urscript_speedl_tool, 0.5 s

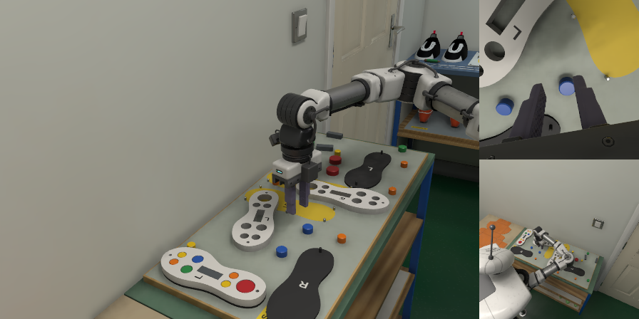R 101 539 856, 1 100 0, 74 0 67, 32. Base. Camera 623, -2 44 90, 100 5 0

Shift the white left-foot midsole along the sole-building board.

speedl(in_tool([0.128, -0.040, 0.003, 0.01, 0.00, 1.29]), a=5)
rq_move(70)
set_base([0.000, 0.000, 0.000])
